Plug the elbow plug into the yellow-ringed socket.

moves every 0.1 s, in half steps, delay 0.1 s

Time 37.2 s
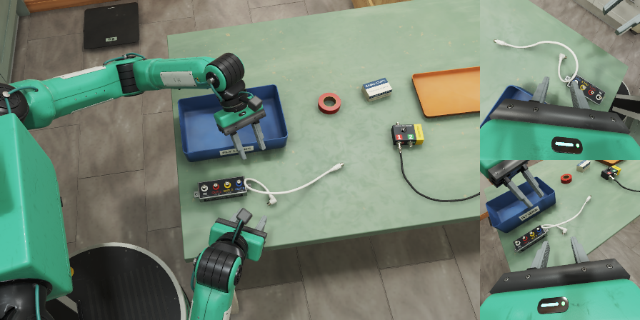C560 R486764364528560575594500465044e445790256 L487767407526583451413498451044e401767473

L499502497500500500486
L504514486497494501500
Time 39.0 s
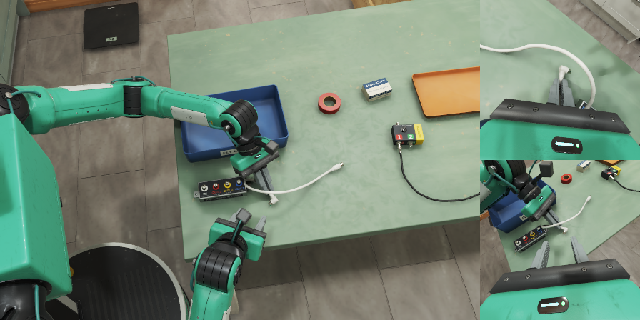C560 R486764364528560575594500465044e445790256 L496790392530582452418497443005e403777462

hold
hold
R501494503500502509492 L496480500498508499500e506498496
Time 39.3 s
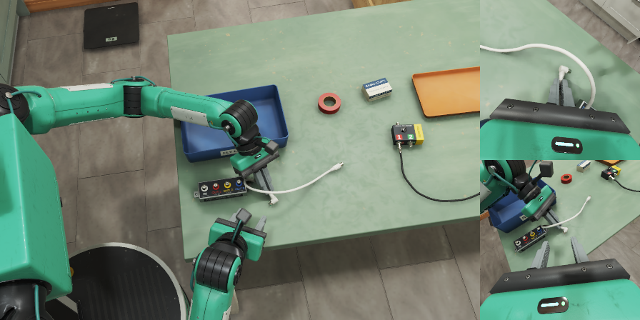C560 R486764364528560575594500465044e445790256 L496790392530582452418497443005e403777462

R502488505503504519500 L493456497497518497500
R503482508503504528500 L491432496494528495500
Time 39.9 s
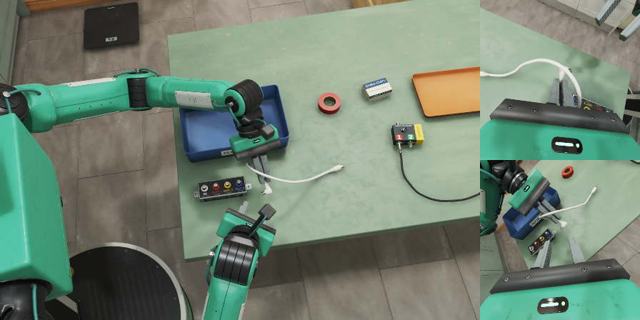C560 R488760366513563576588528461036e450789263 L493773391519578440405499469005e408771463

R504476511505506537500e517496540 L487456494492538494500
R504476511505506537500 L487462494493538492500
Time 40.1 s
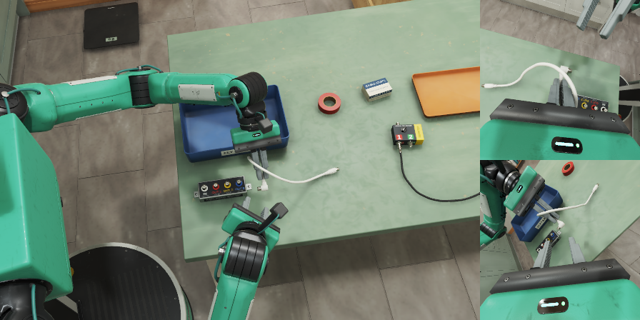C560 R489757368504563578580544460036e453788269 L492767390510576435401501487005e412768462

R504478511505504537500 L486464496493538492500
R504480511505504537500 L486464498492538494500
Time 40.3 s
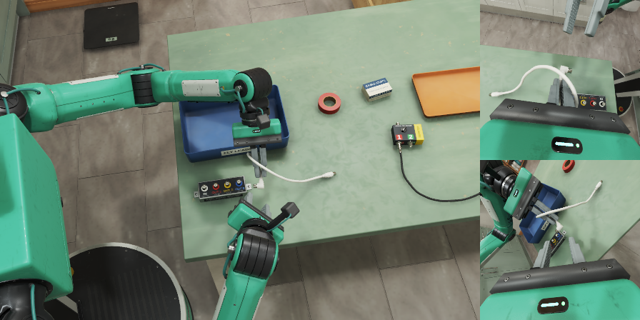C560 R489755369499562579574553459036e454787271 L491764390504574433400503497005e413767462

R503482512505506537500 L486466496492536494500
R501486513505506537500 L488472497494530495500
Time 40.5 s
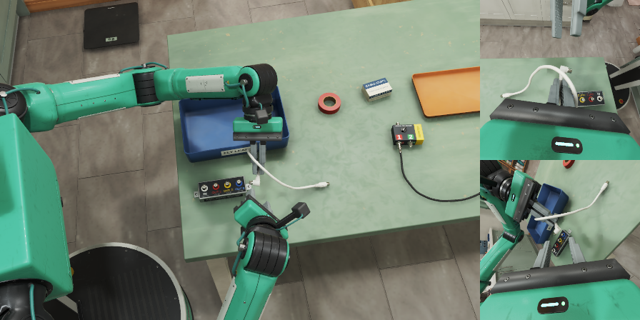C560 R490753370492560580566563459036e455787274 L490760390496572431401505511005e416765461

R499490513505506537500 L490482498495520496500
R495494515505506537500 L494490499497510497500
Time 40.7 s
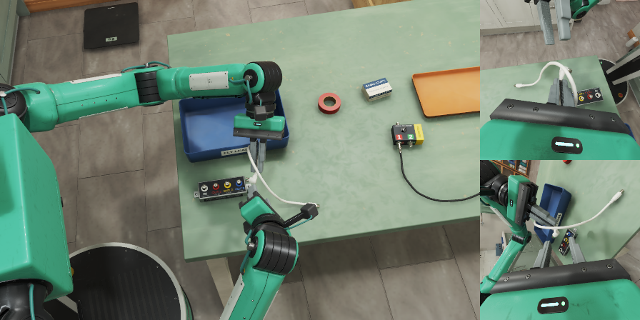C560 R490752371485557581555573459036e456787277 L489758389490571430402507521005e418763460

R494500519505506537500e490512533
R491508520505504537500e483516532
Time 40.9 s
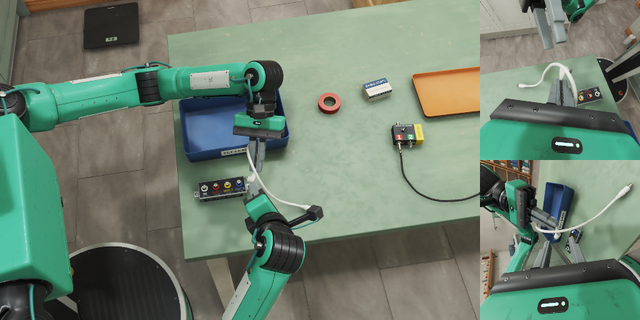C560 R490752373480553583543580460036e455787279 L488757389489570430403508523005e418763460

R487512518503504537500e480518526
R490510513504504530500
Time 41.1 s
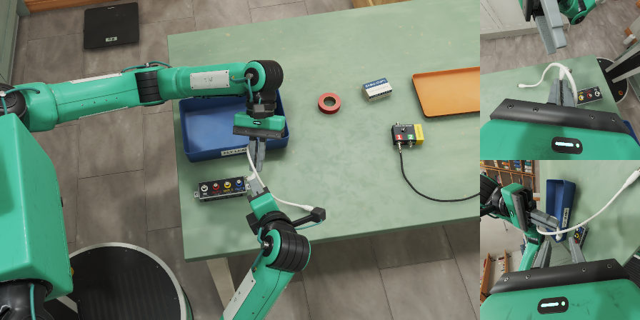C560 R489753375474548584531586461036e454789283 L488757389489570430403508523005e418763460

R494508508503504519500
R496504505502502510500
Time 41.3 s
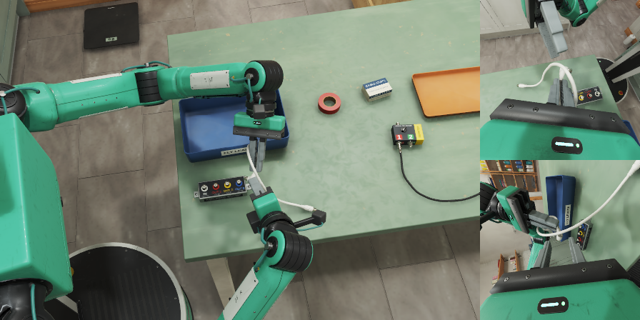C560 R488754377470544585521590461036e452791285 L488758389489570430403508523005e418762460

hold
hold
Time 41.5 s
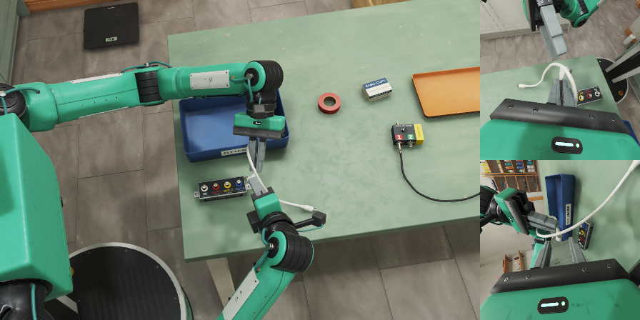C560 R488754377470542585519590462036e451792285 L488758389489570430403508523005e418762460

hold
hold
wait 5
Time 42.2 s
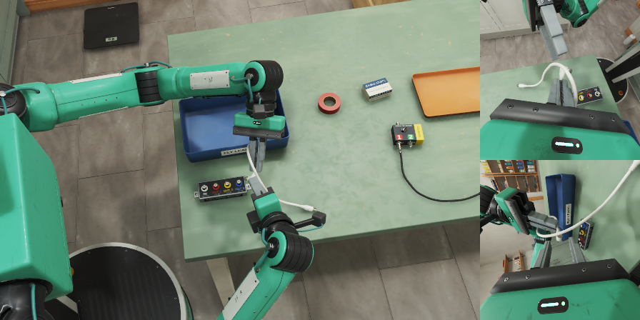C560 R488754377470542585519590462036e451791285 L488758389489570430403508523005e418762460

hold
hold
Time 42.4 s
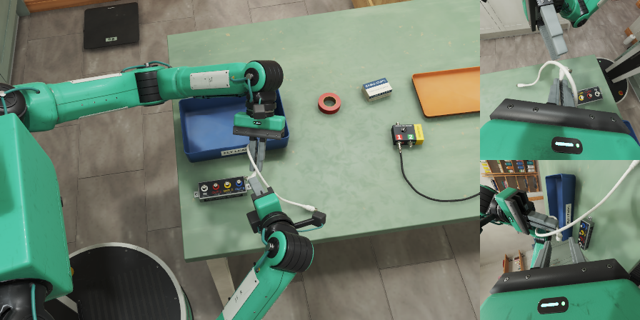C560 R488754377470542585519590462036e451791285 L488757389489570430403508523005e418762460

hold
hold
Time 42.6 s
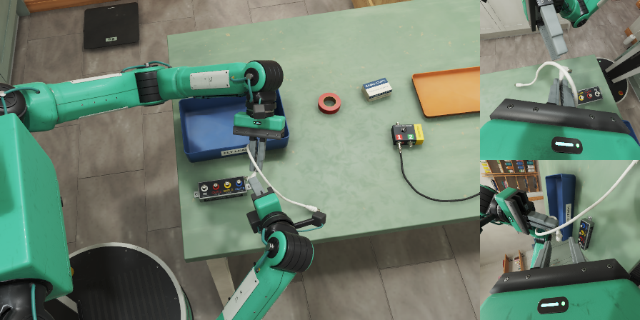C560 R488754377470542585519590462036e451791285 L488757389489570430403508523005e418762460

R496502509504502506496
R496508518507504514492
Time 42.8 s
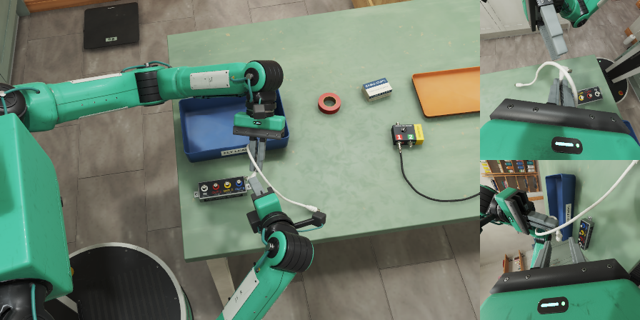C560 R488754377470542585519591462036e451791285 L488757389489570430403508523005e418762460

R494512528510504517500
R491512531512504518500
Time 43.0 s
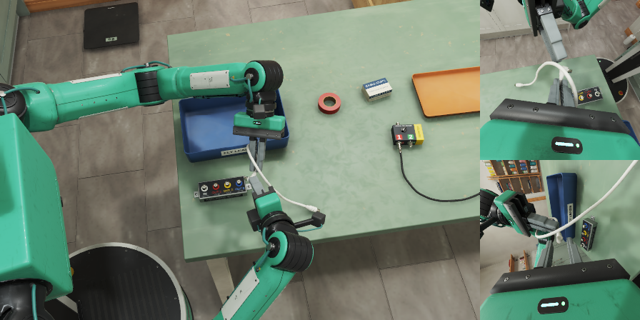C560 R488756380469538587512593464028e449793287 L488757389489570430403508523005e418762460

R490508528509504515500
R492504518505502509500
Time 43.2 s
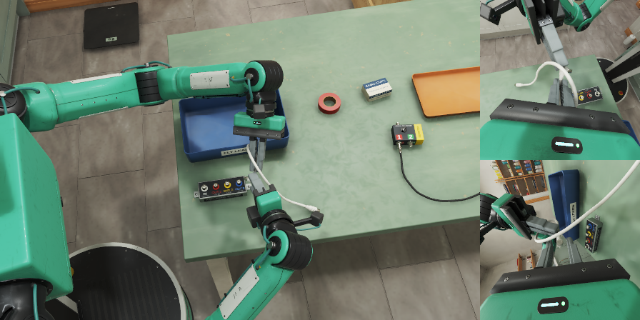C560 R487757383467532589506595468028e446795289 L488758389489570430403508523005e418762460

R496500509
hold
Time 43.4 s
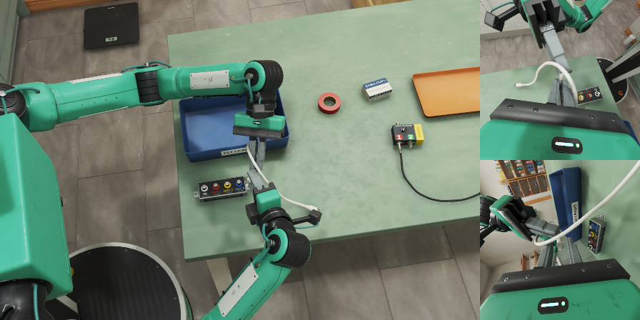C560 R486758385467530590503595469028e445796291 L488757389489570430403508523005e418762460

hold
R498498499500502500472
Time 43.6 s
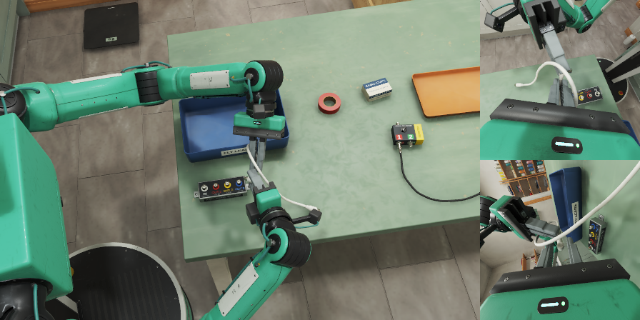C560 R486757385467530590503595469028e445796291 L488757389489570430403508523005e418762460

hold
R496498498500500500500
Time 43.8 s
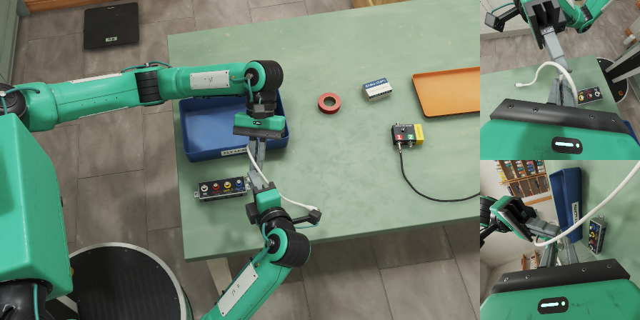C560 R486757385468530590503595469013e445796291 L488757389489570430403508523005e418762460

hold
R498500499
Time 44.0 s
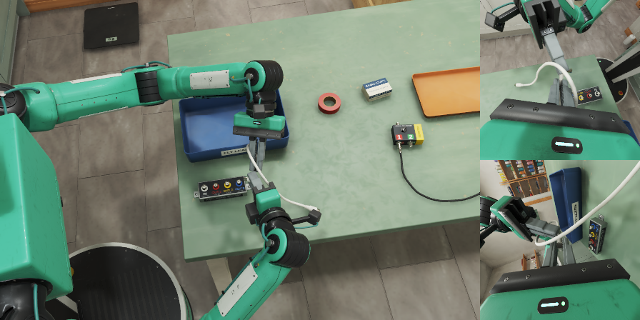C560 R486757385468530590503595469012e444796291 L488757389489570430403508523005e418762460

hold
hold
hold
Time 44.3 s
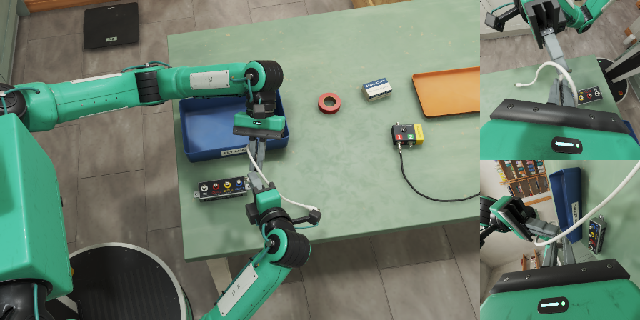C560 R486758385468530590503595469012e444796291 L488758389489570430403508523005e418763460

L498498499500500500517
hold
hold
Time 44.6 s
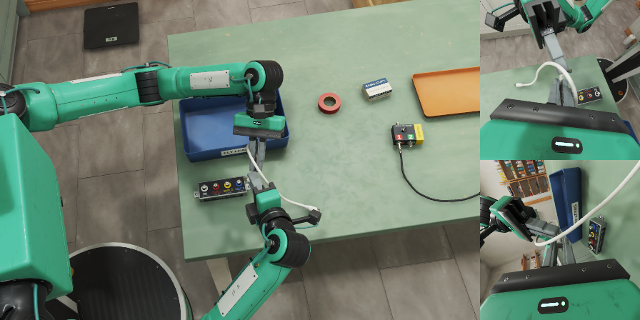C560 R486758385468530590503595469012e444796291 L488758389489570430403508523013e418762460

hold
L499488506
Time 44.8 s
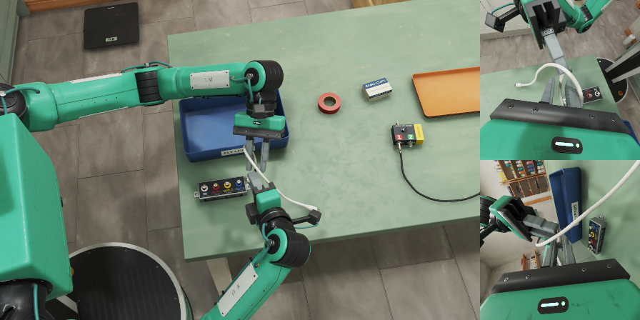C560 R486758385468530590503595469012e444796291 L488758389489570430403508523022e418762460

L501472522e504472520
L505454544e504456530
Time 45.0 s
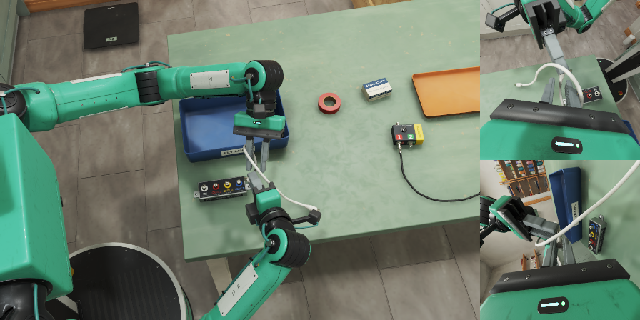C560 R486758385468530590503595469012e444796291 L488757390489570430403508523022e418762460

L507438562e504436541
R496498498498500495500 L505430572e499428546
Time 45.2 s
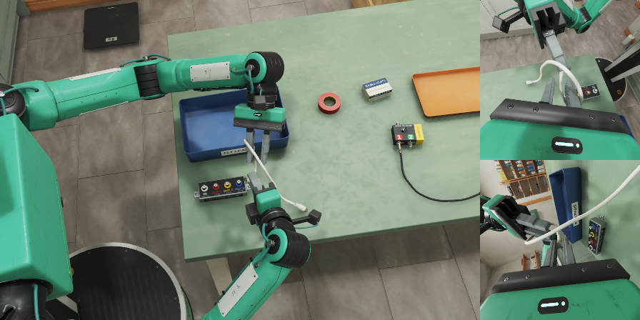C560 R486758385467530590503595469012e445796291 L489753394489570430403508523022e419758464

R493502497498498486500 L498432578e489430550
R490506498497496477500 L485444583e474442552
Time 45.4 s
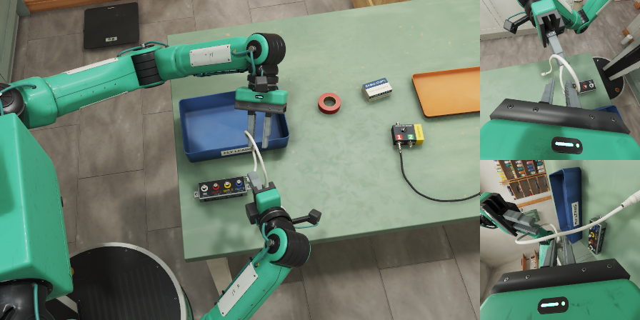C560 R486758385468531590504595469012e445796291 L490746402489570430403508523022e418750469

R488510497497494468500 L472458588e461448557
R486510498495494463500 L462468590e452456558
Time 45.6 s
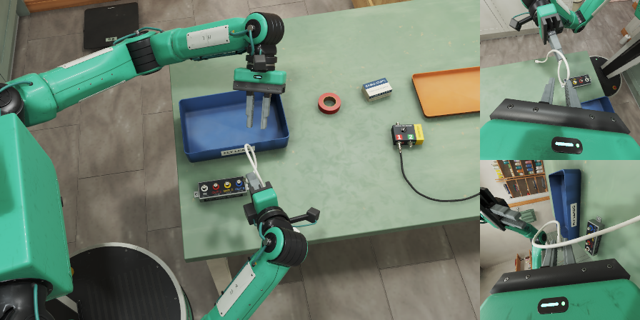C560 R485758385469534589512594468012e445796290 L489740410489570430403508523022e416743474

R484510497493494462500 L458470589e451464550
R486510496493494462500 L458472589e448462547
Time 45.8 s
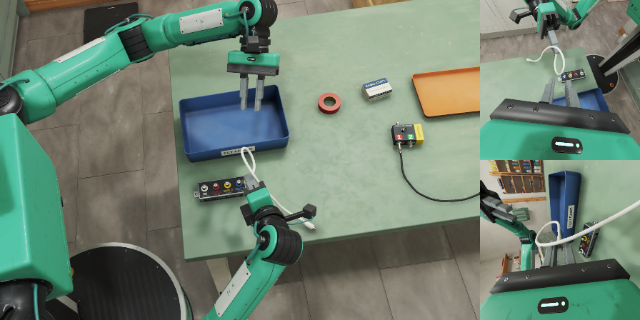C560 R483760385473541587529590466012e446795287 L484736423489570430403508523022e408737484

R486510496496494461500 L458472589e447460544
R486510496496494461500 L458474589e449458541
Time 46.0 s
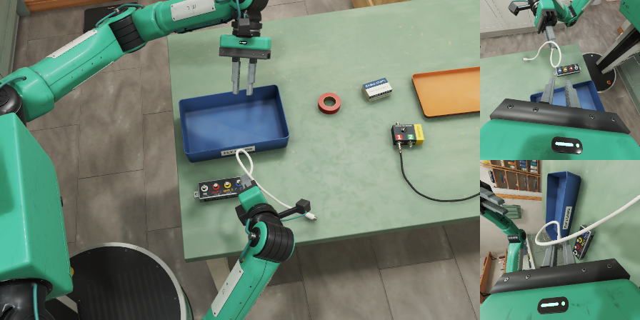C560 R482761385476546586539585465012e446795286 L481733430489570430403508523022e405735486

R486512496496494461500 L458472589e450464534
R488510497496492461500 L463474578501500498500e457470527
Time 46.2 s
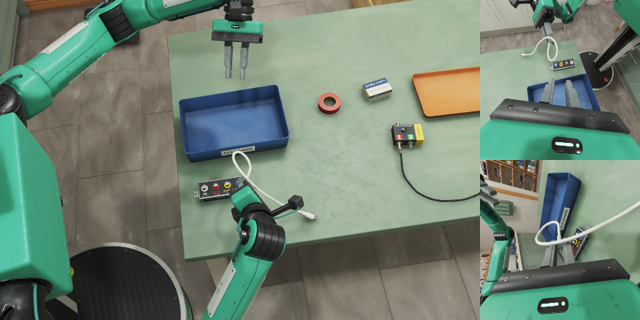C560 R481763384483551584554576465012e447795283 L476730442489570430403508523022e396728493

R488512497493492462500 L472482558e468476518
R489512495493494462500 L483488534e484478511
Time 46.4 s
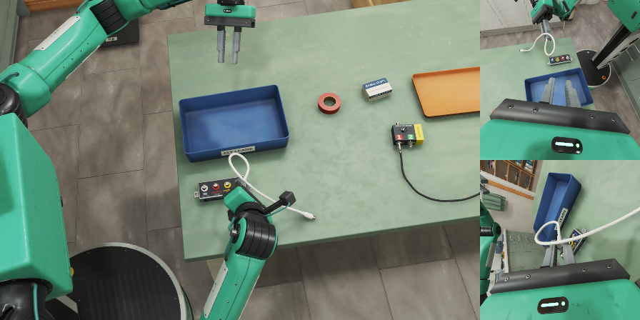C560 R480764384487554583563569465012e447795282 L473728449489570430403508523022e393727494

R491510496495494463500 L492494512e494486504
R489514495496494461500
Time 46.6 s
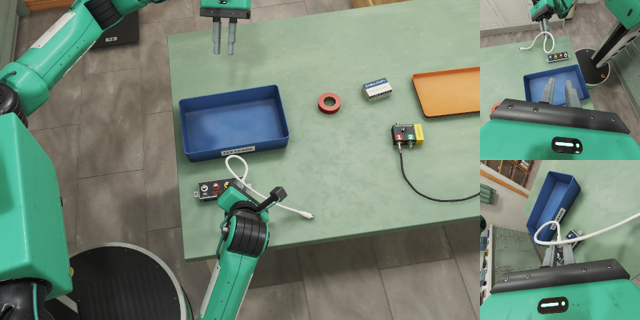C560 R479766384494559581575556465012e447794279 L471727453489570430403509523022e390724496

R486520496496494461500
R484524497496494461500
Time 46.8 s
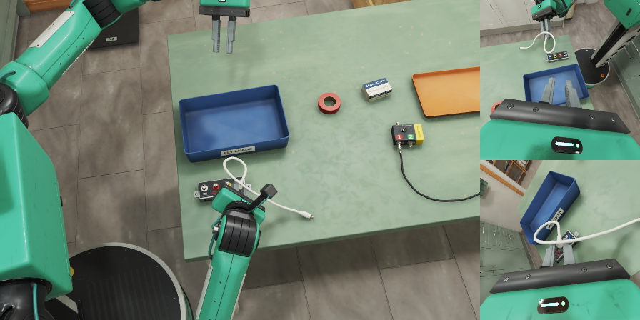C560 R478767384499560580581547466012e447794277 L471727453489570430403509523022e390724496

R484526497495494463500
R484530497495494463500e481512478
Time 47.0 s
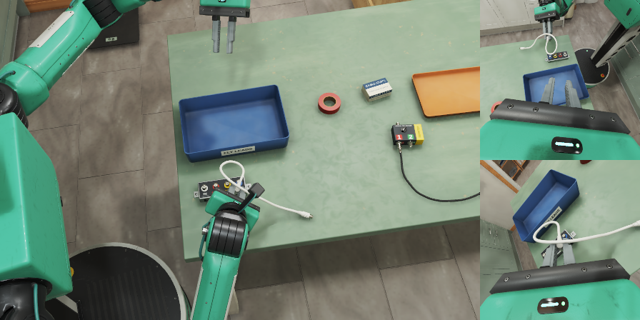C560 R476770384506561579588534467012e446795275 L471727453489570430403508523022e390724496

R486532496494494460500
R486528496496494465500
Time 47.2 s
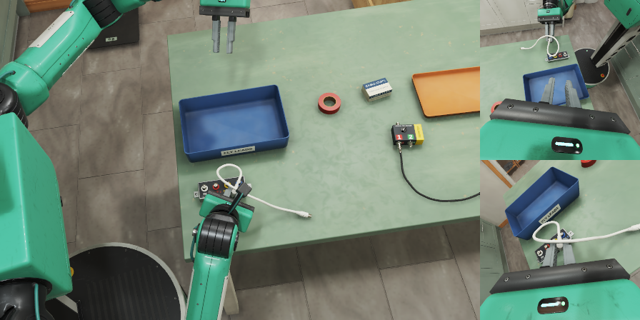C560 R475773384513561578593521468012e444796272 L471727453489570430403508523022e390724496

R489520495496496474500
R495512498498498484500
